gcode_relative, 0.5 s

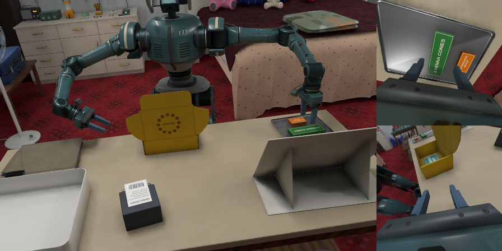R 444 -270 898, 2 88 -47, 100 -2 -1, 50. L 345 606 887, 0 0 -100, -96 -29 0, 72. Base. Camera 1601 301 1593, -85 -15 -51, -12 99 -8

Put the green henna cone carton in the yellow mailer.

T2 G91 G1 X-0.5 Y2.7 Z-21.1
